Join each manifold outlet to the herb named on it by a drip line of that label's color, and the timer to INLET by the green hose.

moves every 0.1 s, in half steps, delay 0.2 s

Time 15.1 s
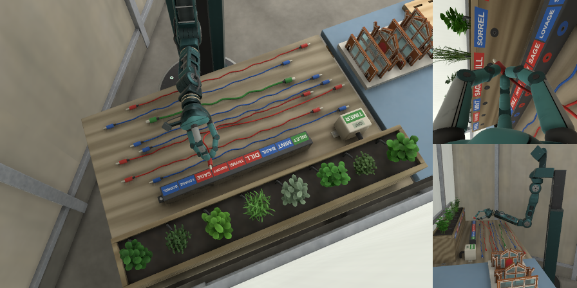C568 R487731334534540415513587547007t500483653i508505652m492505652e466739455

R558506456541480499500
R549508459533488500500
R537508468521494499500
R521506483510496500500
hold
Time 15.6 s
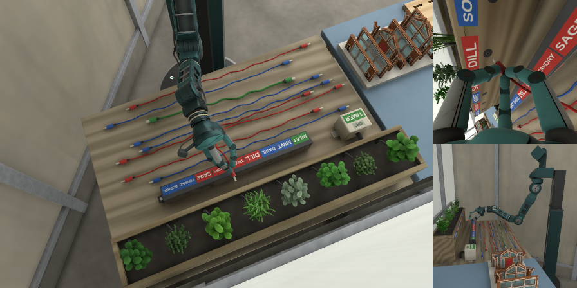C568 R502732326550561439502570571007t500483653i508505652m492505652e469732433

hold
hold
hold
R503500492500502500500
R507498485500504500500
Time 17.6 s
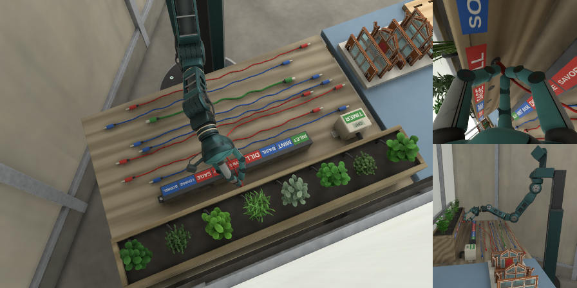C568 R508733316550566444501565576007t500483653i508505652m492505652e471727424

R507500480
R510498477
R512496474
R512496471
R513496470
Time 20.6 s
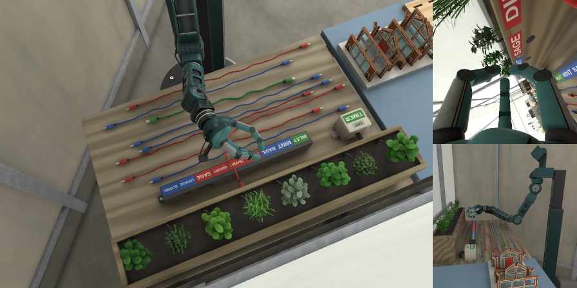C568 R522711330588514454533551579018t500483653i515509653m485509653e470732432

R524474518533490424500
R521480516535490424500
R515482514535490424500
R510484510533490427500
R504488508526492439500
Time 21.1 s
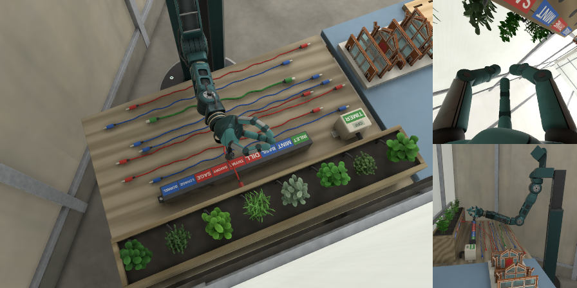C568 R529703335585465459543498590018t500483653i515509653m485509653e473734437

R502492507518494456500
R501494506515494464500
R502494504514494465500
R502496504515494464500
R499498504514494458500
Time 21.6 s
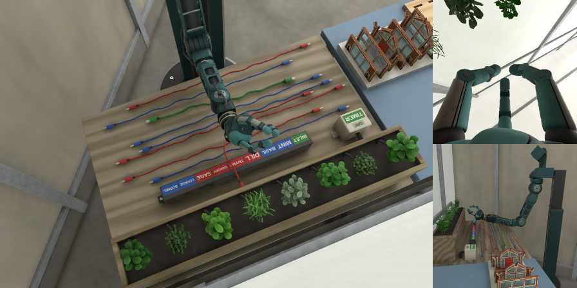C568 R529700337565439454528463589018t500483653i515509653m485509653e475735441

R498500506515494454500e510500507
R496502505517494448500
R496498509523490434500
R493512512527490422500
R491514508528490421500
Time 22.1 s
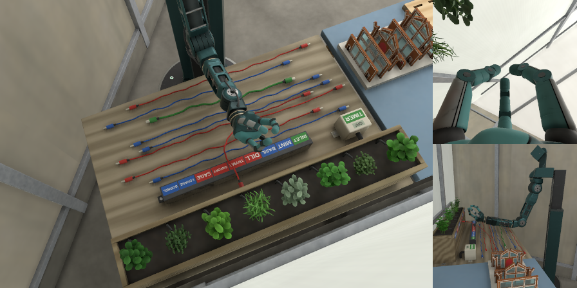C568 R528698337544427449509446584018t500483653i515509653m485509653e478735442

R492524507531492420500
R495532504534492423500
R500540503537494425500
R505550504542494429500
R512560504548494431500
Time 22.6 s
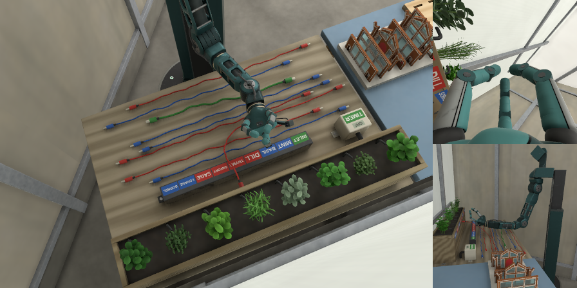C568 R525703339497428430460437567018t500483653i515509653m485509653e482735445

R521568506551492436500
R533574510555490438500
R543578516559486442500
R552580524562482445500
R562578535563480447500
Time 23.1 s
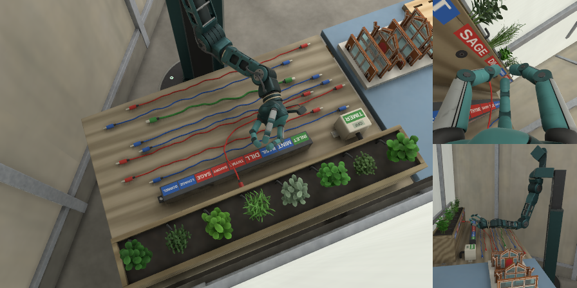C568 R529723340471481406419452535018t500483653i515509653m485509653e487735448

R572566545562476449500
R580538553559470449500
R586514566557464448500
R590502576556458452500
R591500585556452457500
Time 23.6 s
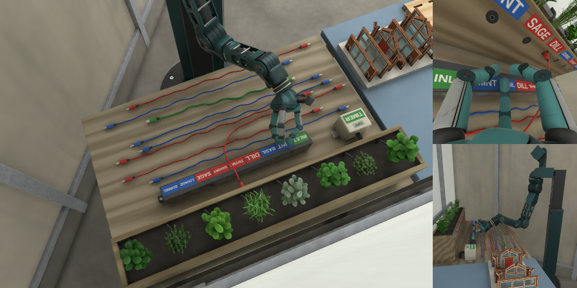C568 R548740351496541409401485497018t500483653i515509653m485509653e488734448

R589502588554450463500
R586506588555450467500
R580512589558448474500
R573516586560450478500
R565520580562452482500
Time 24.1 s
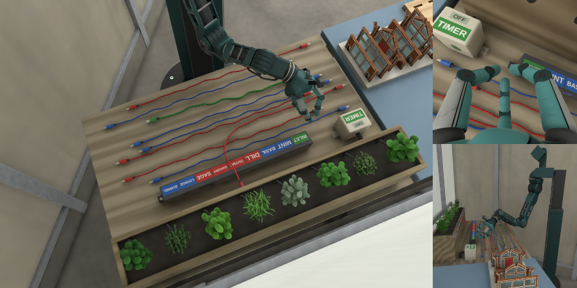C568 R570741372543569442410525464018t500483653i515509653m485509653e489733444

R558524572565456484500
R548526562568460489500
R540528553565468494500
R532526544554478498500
R525522534537488501500
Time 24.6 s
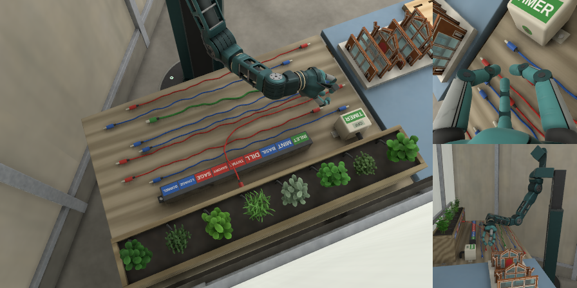C568 R588747396565575512435563457018t500483653i515509653m485509653e496726433

R514512518517494501500
hold
R500500500500500500500
R498500499
R508508506500498500500t500502499i498499499m502499499
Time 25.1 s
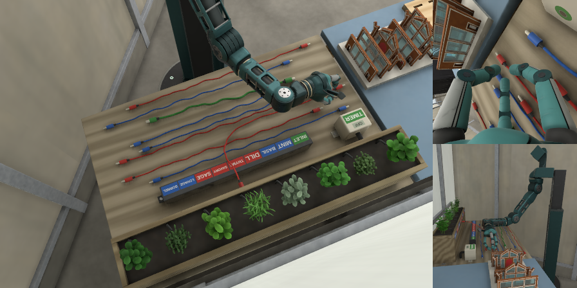C568 R592751402563570534439572467018t500483653i515509653m485509653e502720427

R531526526500488500500t500506497i493496496m507496496
R545534537500482500500t500502499i498499499m501499499
R532524527t500506498i493496497m507496497
Rt500510495i488493493m512493493
Rt500514493i483490489m517490489
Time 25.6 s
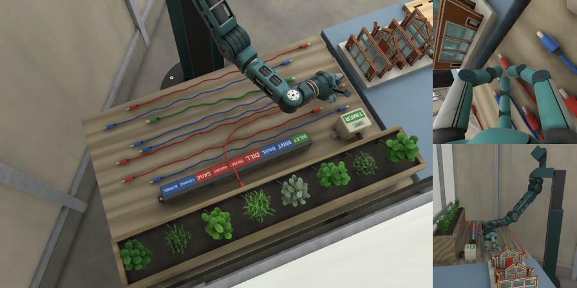C568 R598756407560570539442572462010t500486651i511507650m489507650e507715425

Rt500494503i506503504m494504504
hold
hold
R505510504
R510524507
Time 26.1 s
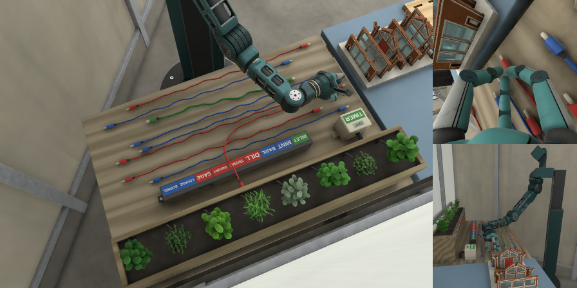C568 R598756408560570539442572462010t500486652i511506652m489507652e508714425

R510528507
R505522504
R502512501
hold
hold
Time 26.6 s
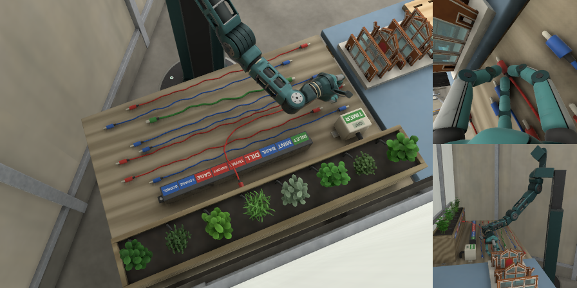C568 R600760409560569539442572462013t500485653i513507652m487507652e510712424

Ri501501500
Ri483490492m517490492
Ri483490491m518490491
Ri486492493m514492493
R500502500i488494494m512494494
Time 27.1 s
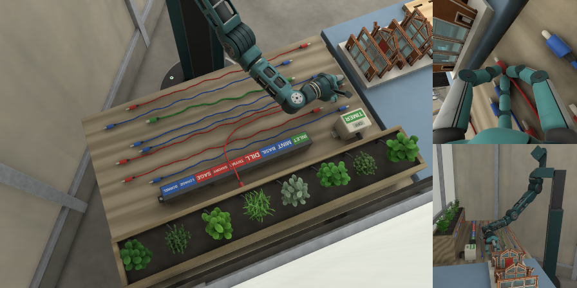C568 R599761409560570539442572462009t500485653i510506651m490506651e511712424

Rm512494494
Rm512494494
hold
hold
hold
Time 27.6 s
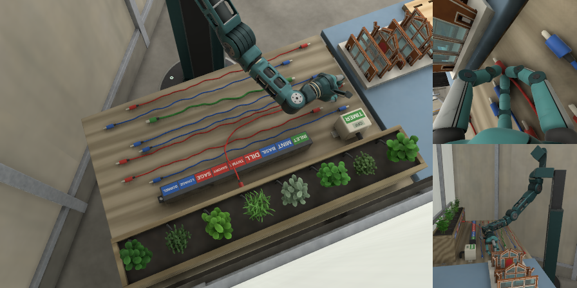C568 R599761409560570539442572462007t500485653i509505652m492505652e511711424

hold
R498488499
R497470498
R492446494
R486438492
R489454494
hold
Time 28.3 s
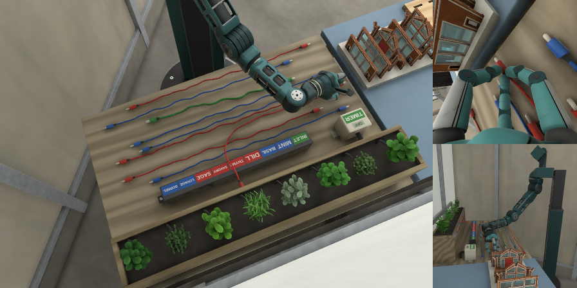C568 R599755408560570539441572462007t500485653i509505652m491505652e509714426

R500498500
hold
hold
R490484497489506484500
R476466495477512467500
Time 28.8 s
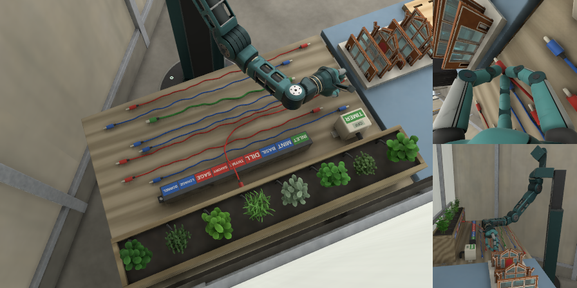C568 R598750407560570539441572462007t500485653i509505652m491505652e507716426

R466456495473518459500
R465448493476520459500
R466444492479524459500
R464442490482526458500
R463440489484530458500
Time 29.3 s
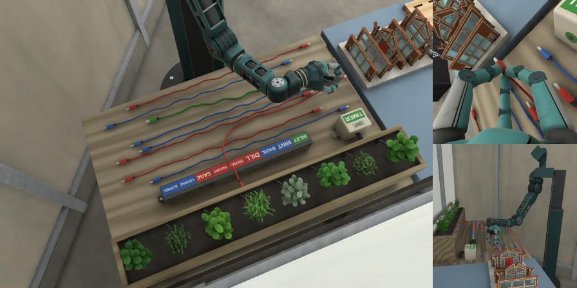C568 R593741406579557520455578455007t500485653i509505652m492505652e496727435

R461440488486532459500
R458442486489534462500
R452448481492536464500
R443460476497542468500
R438474473502544471500
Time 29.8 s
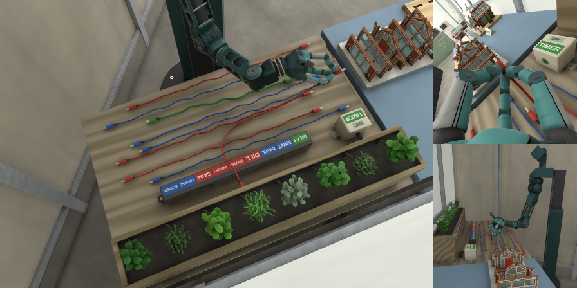C568 R583725402596527491472584454007t500485653i509505652m492505652e482736449

R432486471505546476500
R427496467506548482500
R424500465510552487500
R424500462510552493500
R419500461513552500500
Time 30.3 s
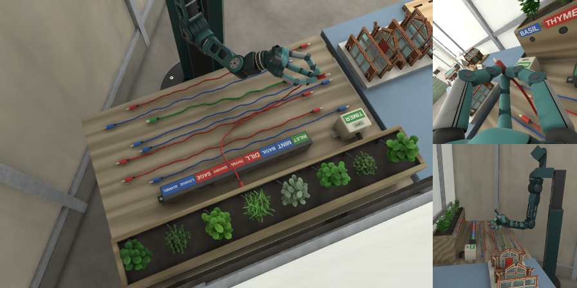C568 R567718393589506454476591465007t500485653i509505652m492505652e470740464

R414500457514550505500
R412504453514550511500
R414506452515546514500
R434512465513534513500
R460516477511522508500
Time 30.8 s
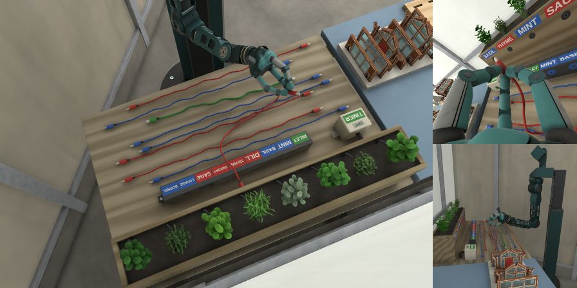C568 R545719382560513421465593489007t500485653i509505652m492505652e462740474

R477520485510514507500
R478518486510514507500
R478518486508514509500
R475522486510512510500
R469546481518516516500
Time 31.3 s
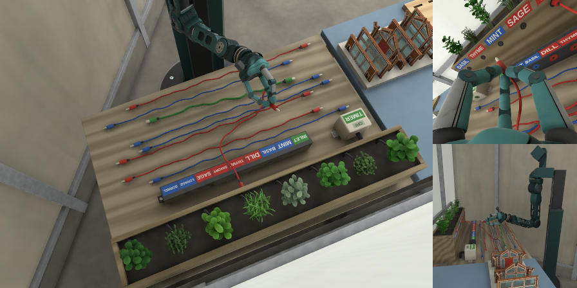C568 R534723376543525413457590505007t500485653i509505652m492505652e461740476

R462574474526522525500
R460592470533524530500
R457594467533524530500
R461580462528522526500
R466562456523518523500
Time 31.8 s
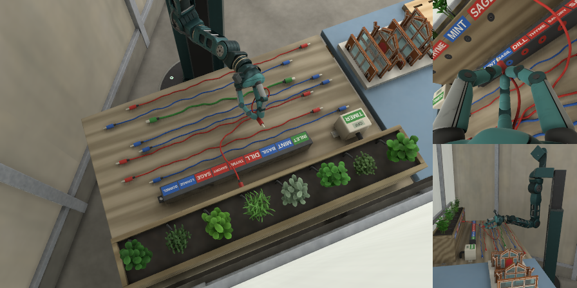C568 R524738370521547414445578529007t500485653i509505652m492505652e462740474

R472540454516514515500
R480524457510508507500
R489512474503504502500
R496504489
hold
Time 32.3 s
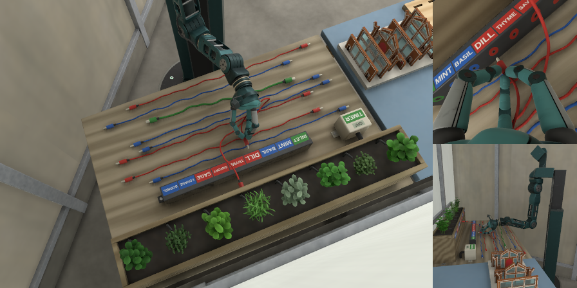C568 R516753359500564423439561550007t500485653i509505652m492505652e468740466

R500498500500500500500
hold
hold
R503502500488492503500
R504502498476484505500
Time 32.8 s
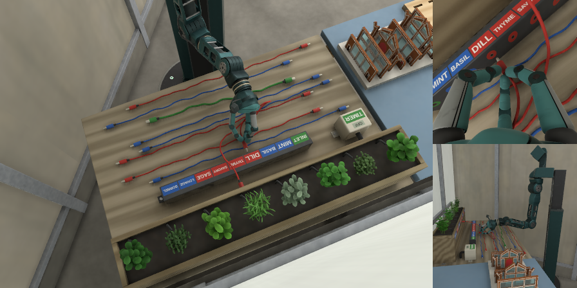C568 R515754358499564423439560551007t500485653i509505652m492505652e469740465

R501502496479488504500
R502500491
R506500489499498502500
R506502489
R504500488
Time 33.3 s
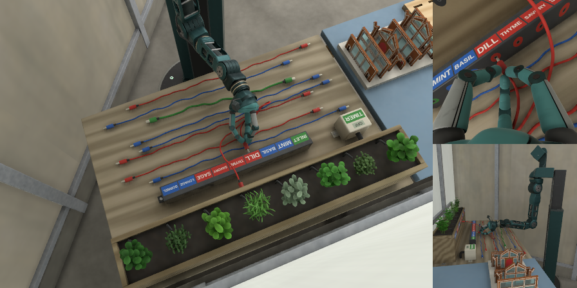C568 R516754356503554416434564539007t500485653i509505652m492505652e467740467

R505498486
R504498488
hold
hold
hold
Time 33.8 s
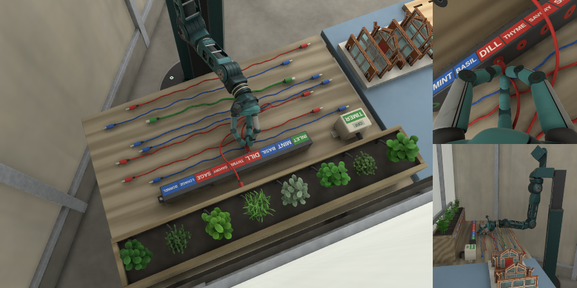C568 R517754354503555416433564539007t500485653i509505652m492505652e469740465

R504500491
R506500482
R509498479
R510498477498500499500
R511498476
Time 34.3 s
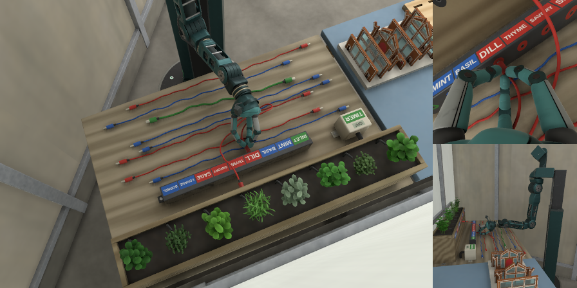C568 R517754353503555417433563539007t500485653i509505652m492505652e469740464

R510498477
hold
R509498482
R504498491
R502500501
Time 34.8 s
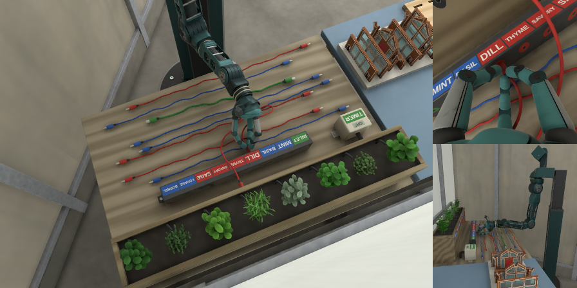C568 R518754352503555417434563540007t500485653i509505652m492505652e470740462

R498500506
R497500508
R498500506
hold
hold
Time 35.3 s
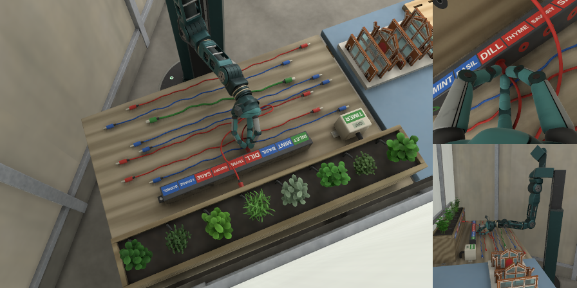C568 R518754352503554416434564539007t500485653i509505652m492505652e469740464

R501500498i505503500m494503500
R502498494i506503500m493504500
R501494496i506504500m492504500
R498488506m494503501
R493476522498500496500i501500500m499501501
R490464540494498491500i499499500
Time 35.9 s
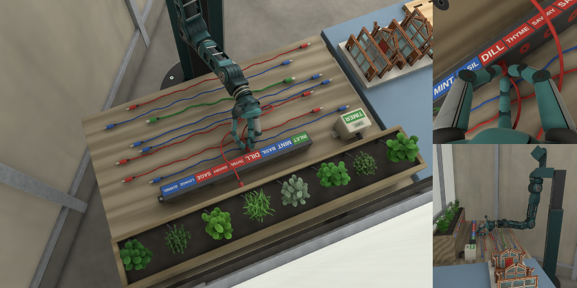C568 R518754352503554416434564539014t500485653i514508652m487508652e470740463

R498460556487490480500m502499500
R511464564480484470500
R524478558480480467500
R535492547484476468500
R541500539489474469500
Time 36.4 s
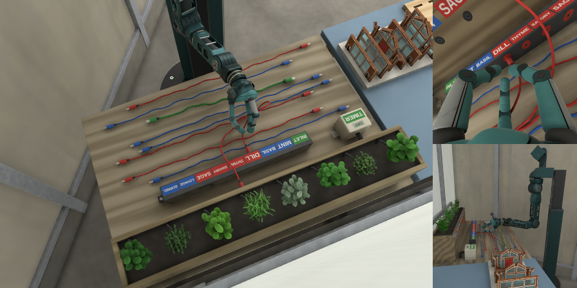C568 R518745364518544412442577527015t500484653i514508652m486508653e464740473

R542504537489470469500
R542506537489464469500
R544506538492456471500
R545504537496448479500
R545502534500442487500
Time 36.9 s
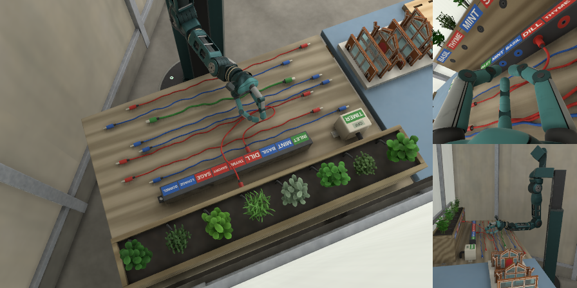C568 R529744374550526418462592506015t500484653i514508652m486508653e460740479

R543504530504440498500
R539502528506440505500
R538502526509442514500
R535504524510444520500
R533504523513448525500
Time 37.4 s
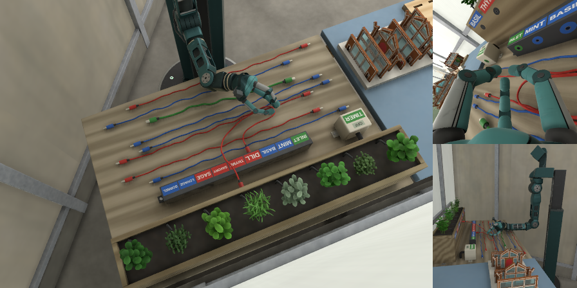C568 R541745383585524453468594490015t500484653i514508652m486508653e465740472

R533504523514450528500
R535506524515452534500
R535506524515454537500
R535508524515458539500
R536510525515462539500
